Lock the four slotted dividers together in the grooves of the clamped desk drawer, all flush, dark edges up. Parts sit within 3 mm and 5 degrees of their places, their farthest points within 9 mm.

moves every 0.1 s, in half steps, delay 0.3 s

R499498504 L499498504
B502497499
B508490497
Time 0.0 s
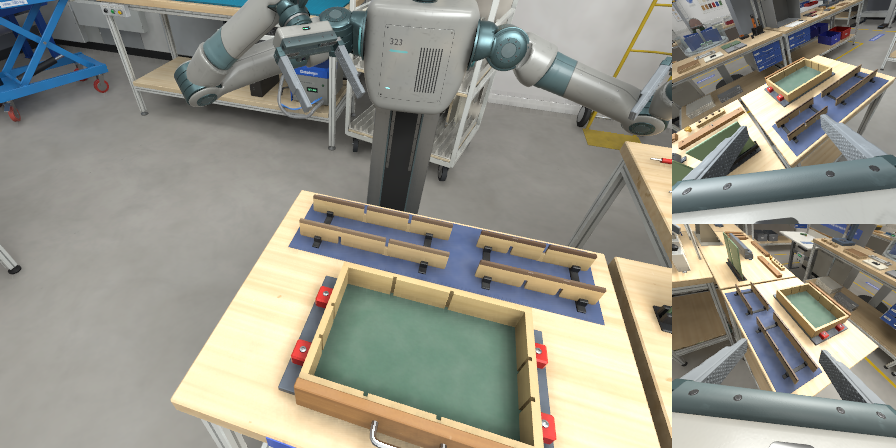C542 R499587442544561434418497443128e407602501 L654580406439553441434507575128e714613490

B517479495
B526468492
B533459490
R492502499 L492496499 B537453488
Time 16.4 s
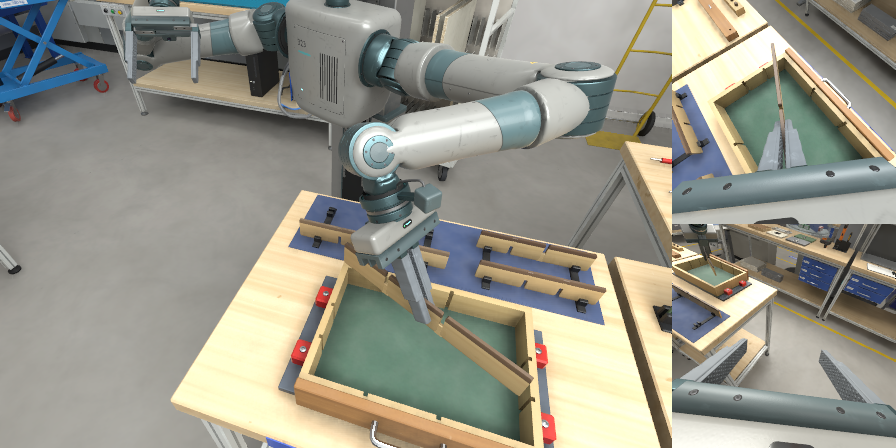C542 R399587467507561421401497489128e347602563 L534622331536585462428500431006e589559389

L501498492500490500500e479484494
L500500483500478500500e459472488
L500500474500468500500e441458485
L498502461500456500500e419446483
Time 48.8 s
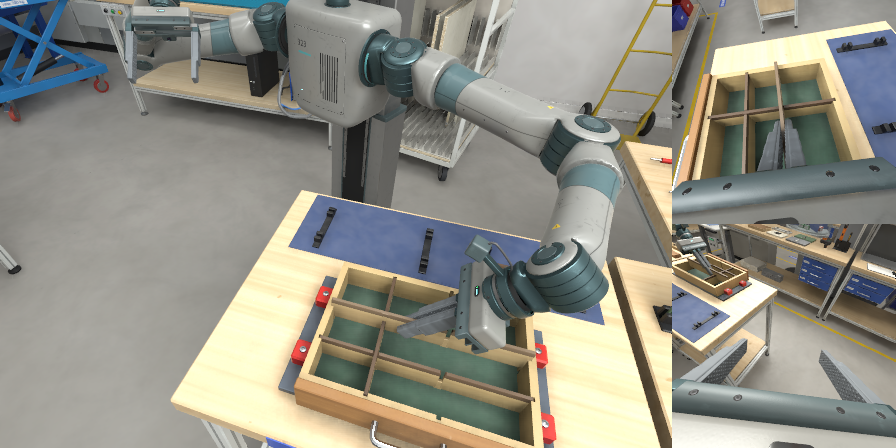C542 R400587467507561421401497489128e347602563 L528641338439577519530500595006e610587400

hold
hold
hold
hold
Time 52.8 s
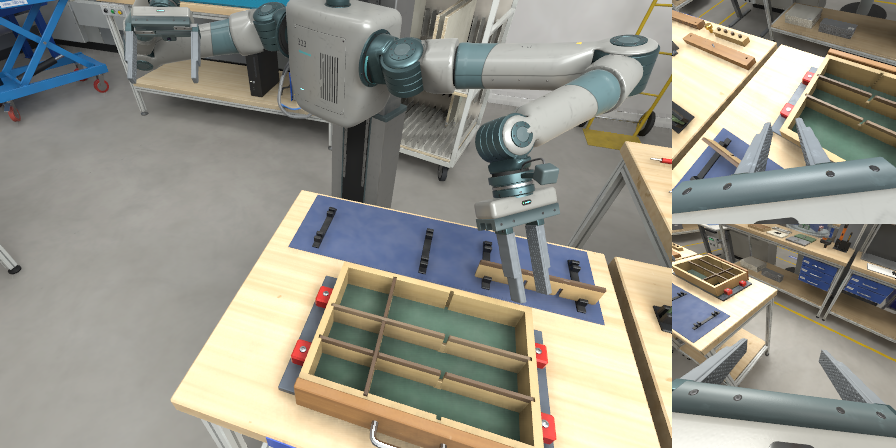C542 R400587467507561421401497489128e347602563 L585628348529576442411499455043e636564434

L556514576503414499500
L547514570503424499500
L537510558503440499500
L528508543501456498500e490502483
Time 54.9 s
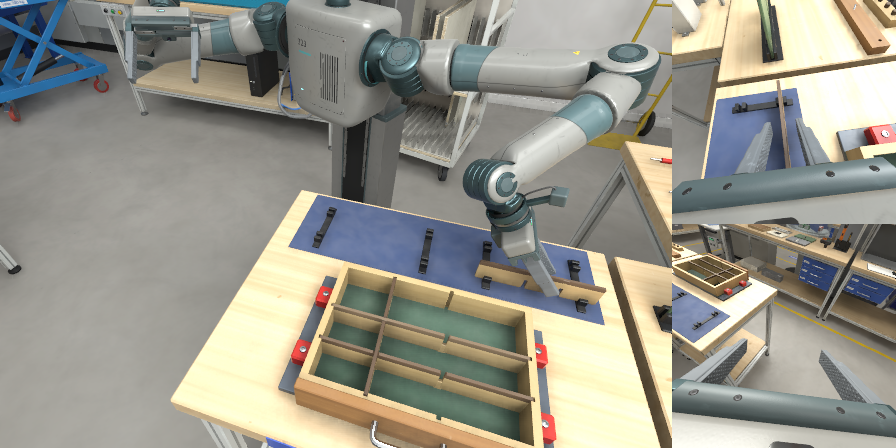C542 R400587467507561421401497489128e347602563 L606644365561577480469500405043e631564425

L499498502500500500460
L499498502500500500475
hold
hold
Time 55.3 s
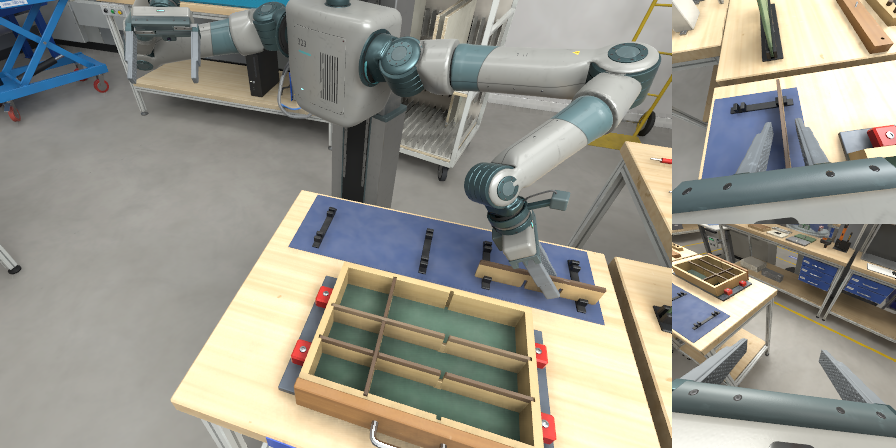C542 R400587467507561421401497489128e347602563 L607645365561577480469500405010e631564425

hold
L499488502
L500476504
L500454504
L500432504
L499410502
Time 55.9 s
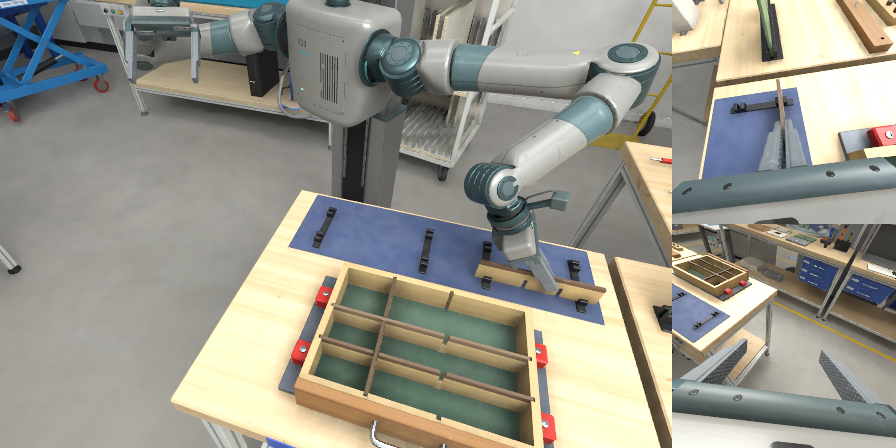C542 R400587467507561421401497489128e347602563 L606644365561577480469500405005e631564425

L496398500500502500500e500466515
L485400490500512500500e493448512
L470412477501524498500e485438505
L445432459501540498500e483448495
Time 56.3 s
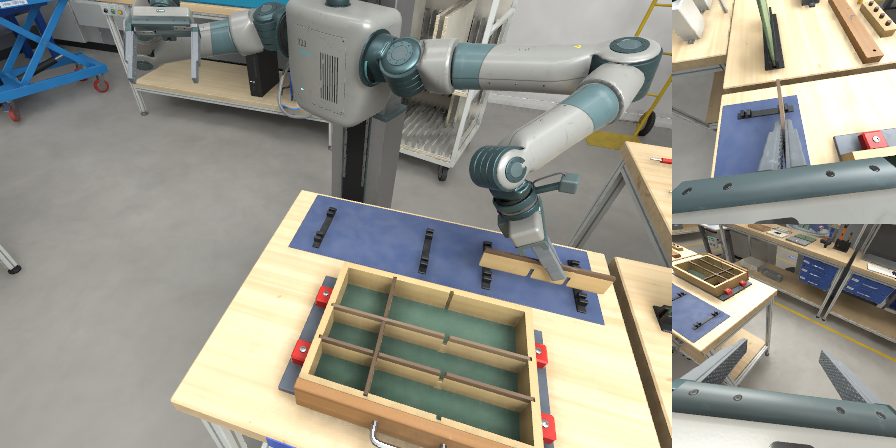C542 R400587467507561421401497489128e347602563 L606630365561577480468500405005e632561428

L423454444500554500500e484470487
L407470431498566499500e487496480
L397482424497574501500
L391488422498578499500
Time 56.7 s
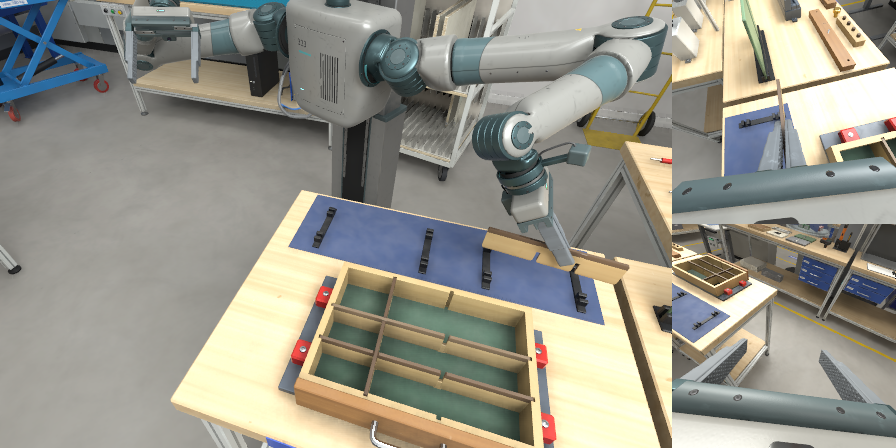C542 R399587467507561421401497489128e347602563 L600621360557577470453501412005e629553428

L389492421500580500500
L387494423500580500500
L387496423499580502500
L386498424497580501500
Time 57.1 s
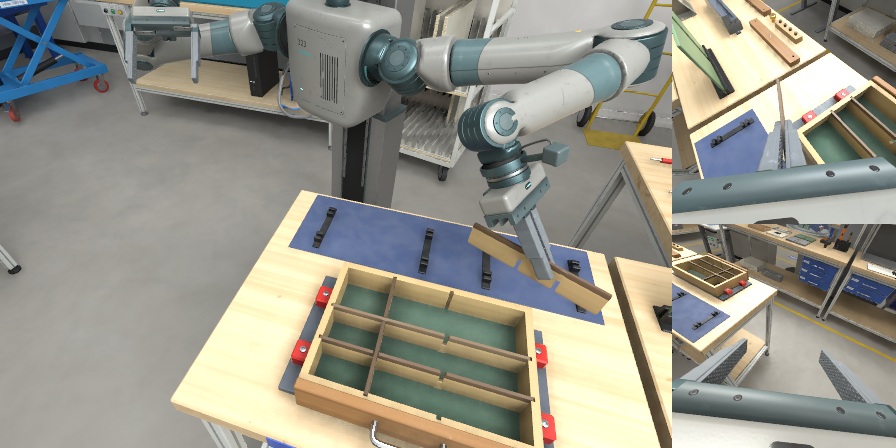C542 R400587467507561421401497489128e347602563 L583619348541577451422501437005e628555424

L385500426497580501500
L384504428497580501500
L384506430499578502500
L392508436499574502500
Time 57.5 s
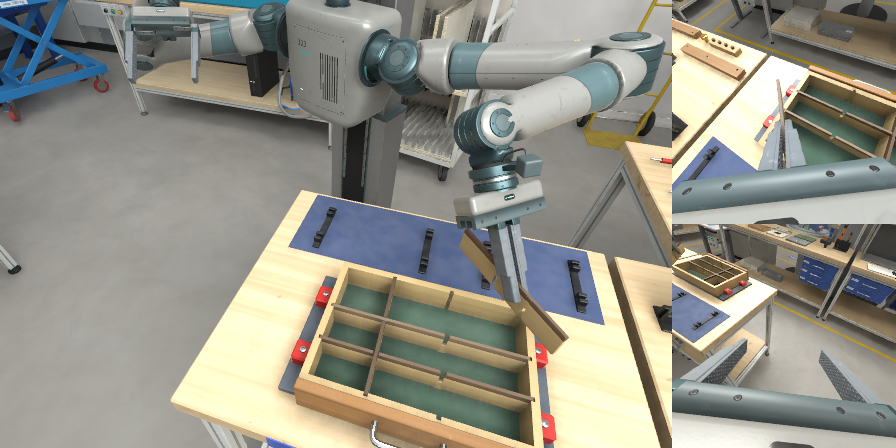C542 R400587467507561421401497489128e347602563 L566619335517577438403501475005e627559421

L402508444499566502500
L425506457497552501500
L447502470497536501500
L469500486497522501500
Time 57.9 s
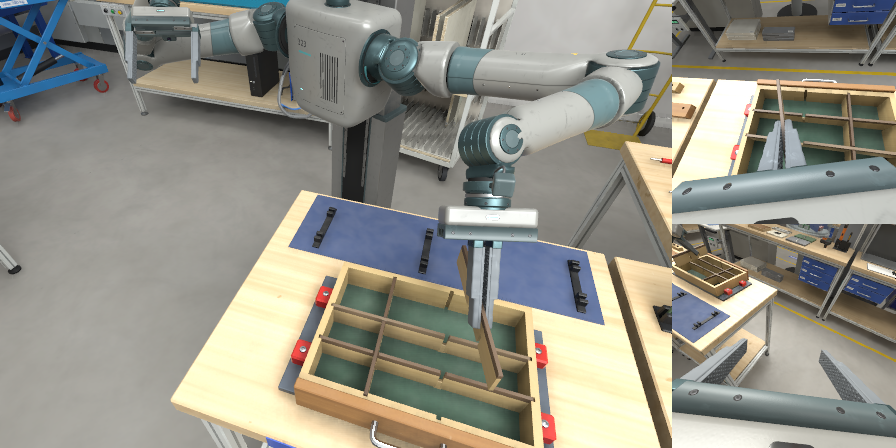C542 R400587467507561421401497489128e347602563 L549621325491577437401500514005e625566416

hold
hold
hold
hold
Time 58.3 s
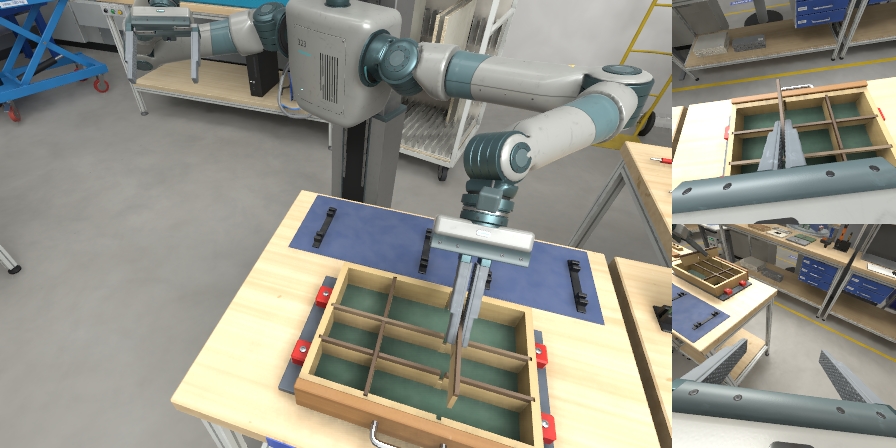C542 R400587467507561421401497489128e347602563 L542621321481576438405500530005e623569414

L499504502
L499512504
L499522504
L499528504
L499528504
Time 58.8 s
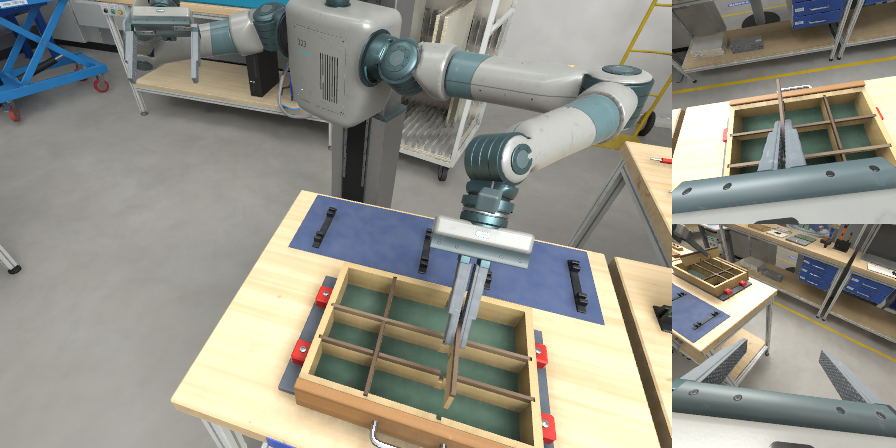C542 R400587467507561421401497489128e347602563 L542622321480576439405500531005e623569414

L499528504
L501524503
L501524503
L501520503
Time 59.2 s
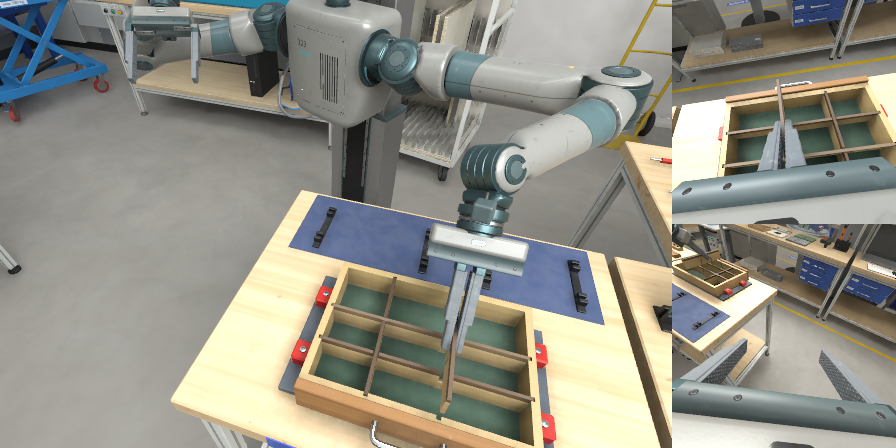C542 R400587467507561421401497489128e347602563 L541627321480576438405500531005e623570413

L501518503
L501518503
L500516504
L499512504
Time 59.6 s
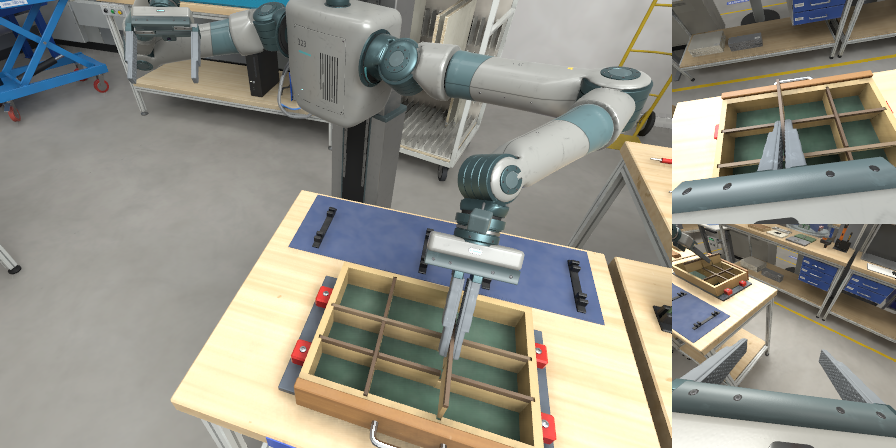C542 R400587467507561421401497489128e347602563 L541631321480576439405500531005e623570413

hold
L499504502503500499500
hold
hold
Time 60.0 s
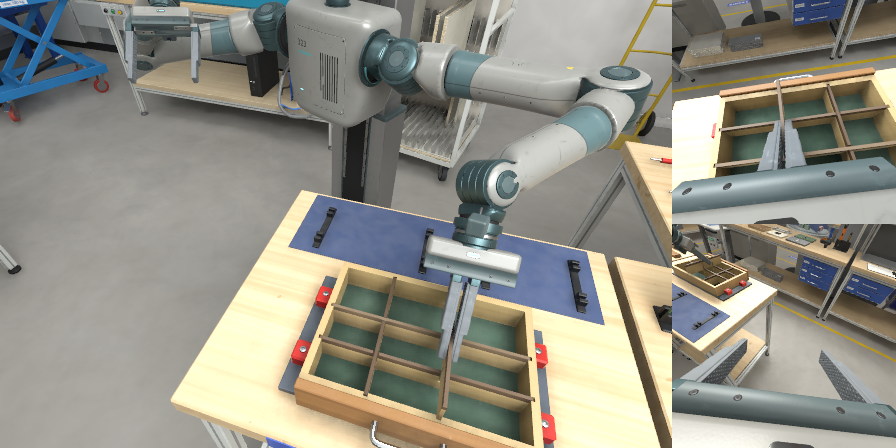C542 R400587467507561421401497489128e347602563 L541632321480576438405500531005e623570413

hold
L501512503
L501522503
L500532504
L500536504
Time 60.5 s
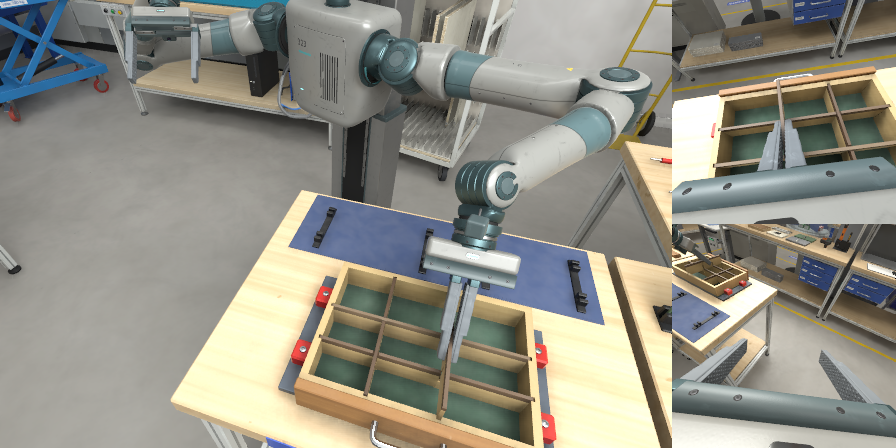C542 R400587467507561421401497489128e347602563 L541633321480576438405500531005e623570413

L500538504
L499540504
L499540502
L499536502
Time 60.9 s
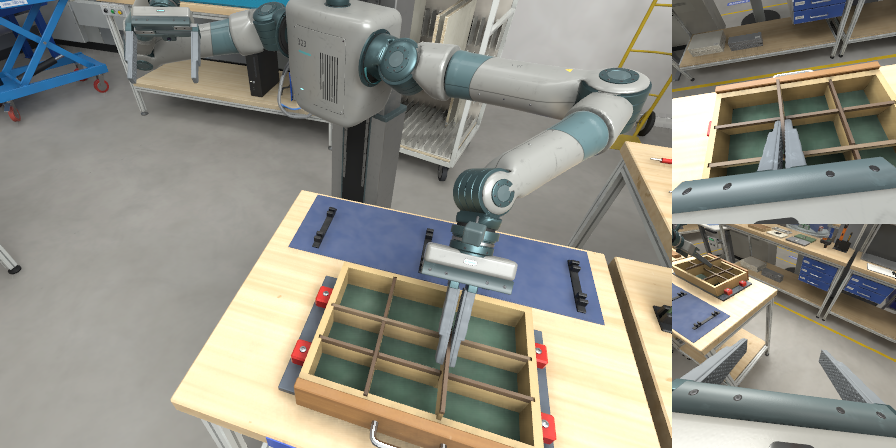C542 R400587467507561421401497489128e347602563 L541637321480576438405500531005e622571413

L499526502
hold
hold
hold
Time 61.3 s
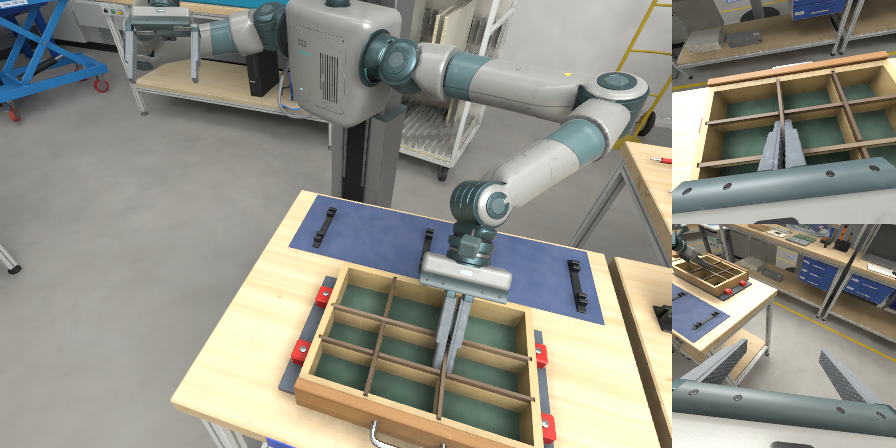C542 R400587467507561421401497489128e347602563 L542642321480576438405500531005e622573412

hold
L499504502502500501537
L499500502
hold
hold
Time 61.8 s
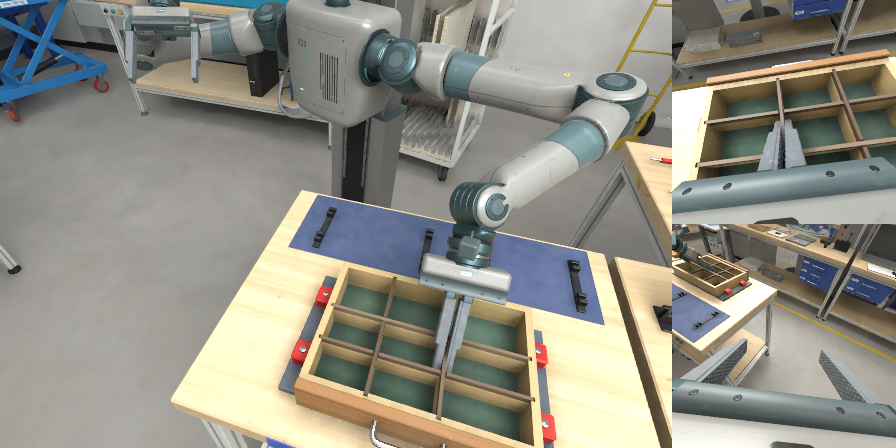C542 R399587467507561421401497489128e347602563 L542643321480576438405500531007e622573412

L500492504
L500492504
L500486504
L501476507
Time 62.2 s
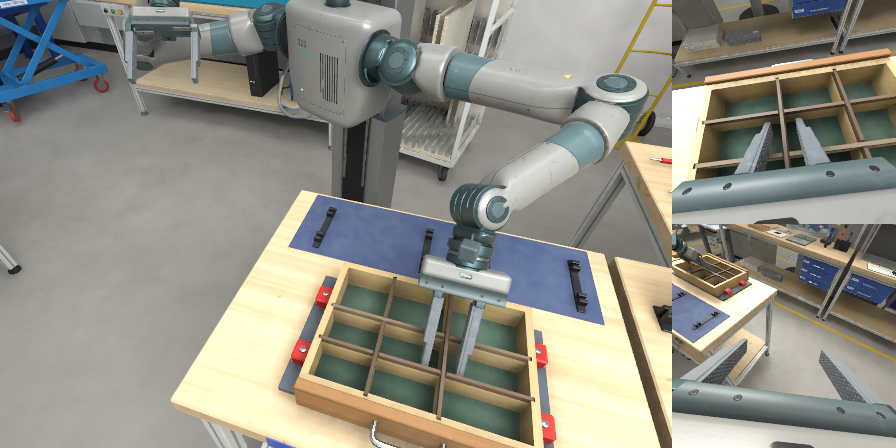C542 R400587467507561421401497489128e347602563 L541643321480577439405500531042e622573412

L504454512
L506432517
L511412526
L520400536
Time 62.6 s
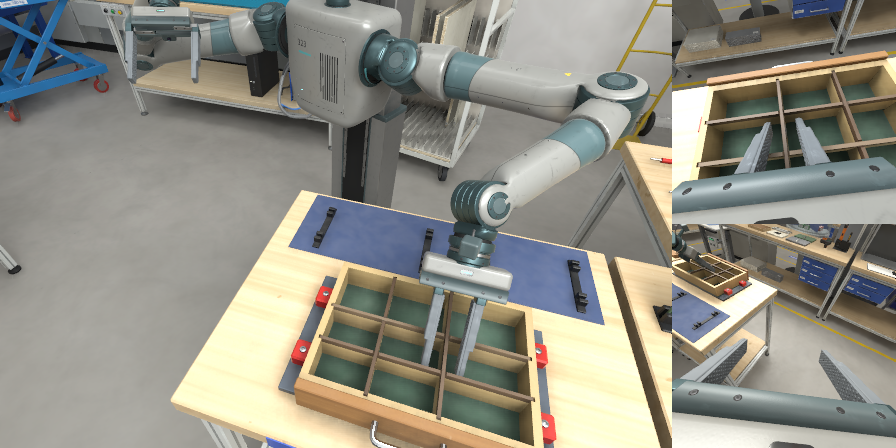C542 R400587467507561421401497489128e347602563 L542640321480577439405500531042e622571412

L533396547
L545398559
L552406564
L552420564
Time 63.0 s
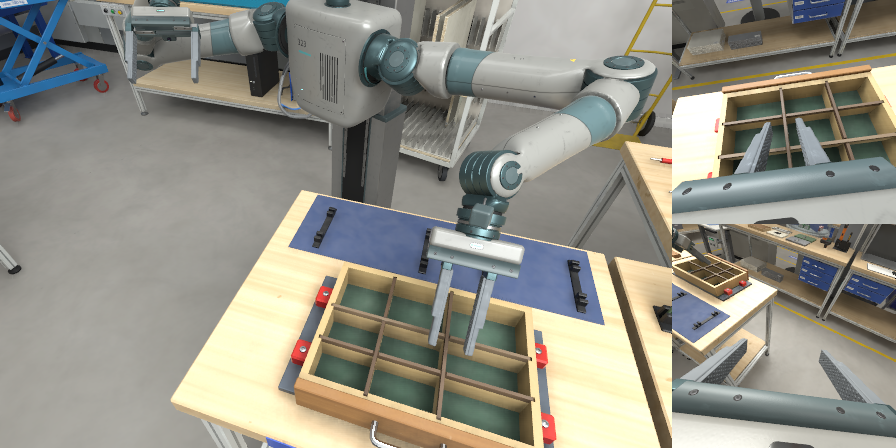C542 R400587467507561421401497489128e347602563 L544626326480577439405500531042e625563418

L543438554
L531456540
L519474523
hold
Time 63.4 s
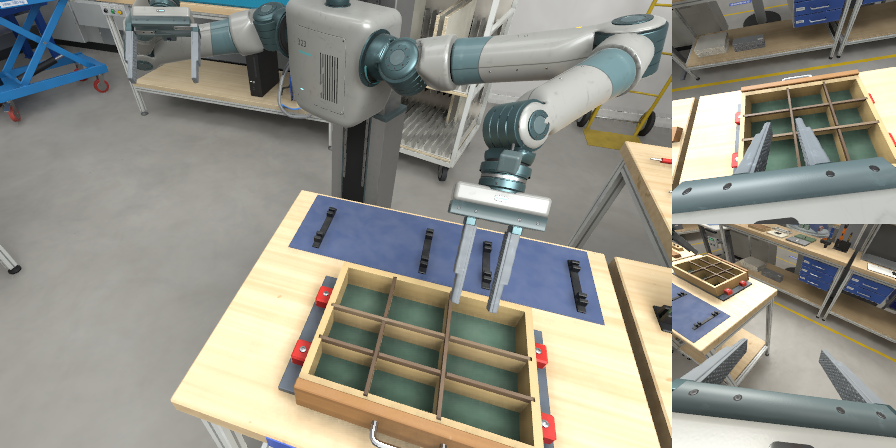C542 R400587467507561421401497489128e347602563 L552613335480576439405500531042e630550430

L504494506
hold
hold
hold
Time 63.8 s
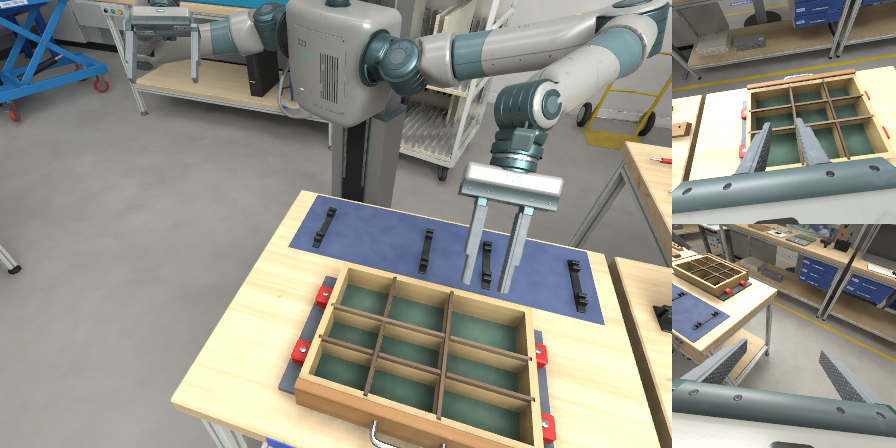C542 R399587467507561421401497489128e347602563 L554610337480577439405500531042e631548434

hold
hold
hold
hold
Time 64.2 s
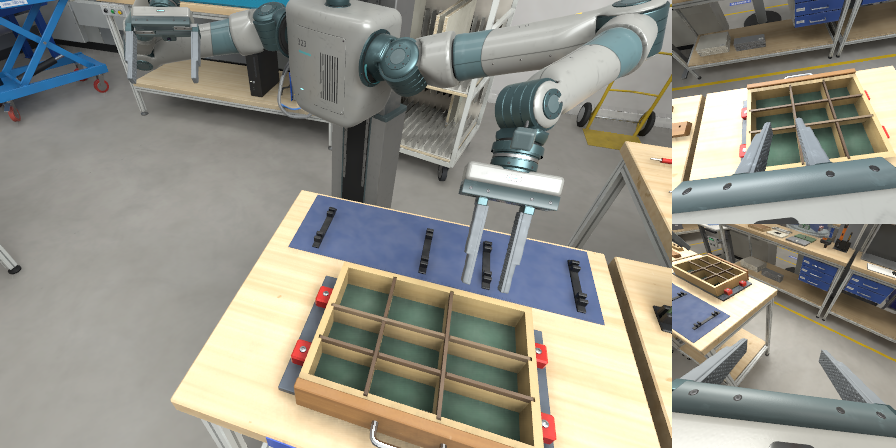C542 R400587467507561421401497489128e347602563 L554610338480577439405500531042e631547435

hold
hold
hold
hold
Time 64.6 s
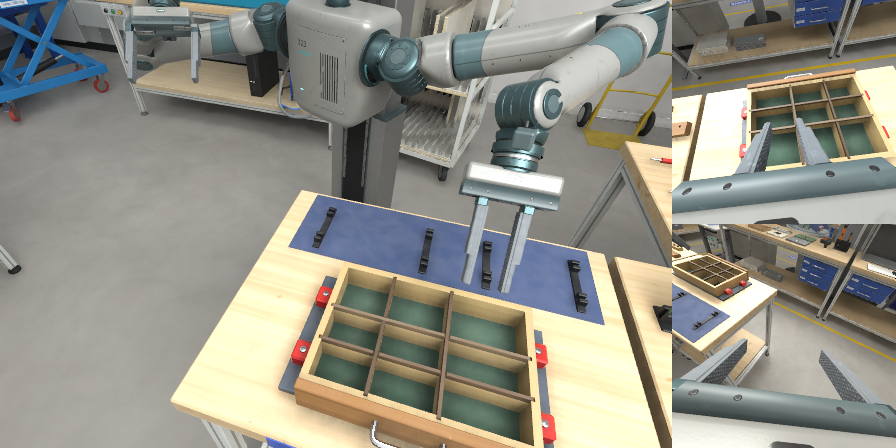C542 R400587467507561421401497489128e347602563 L554610338480577439405500531042e631547435

hold
hold
hold
hold
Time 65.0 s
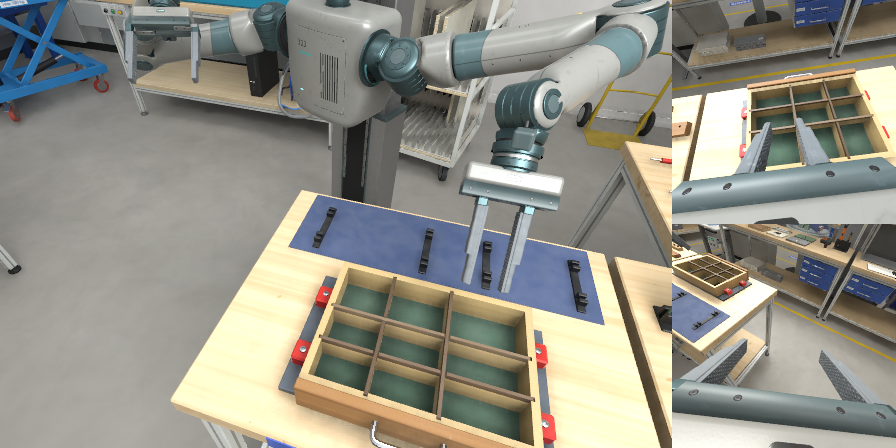C542 R400587467507561421401497489128e347602563 L554610338480577439405500531042e631547435

done
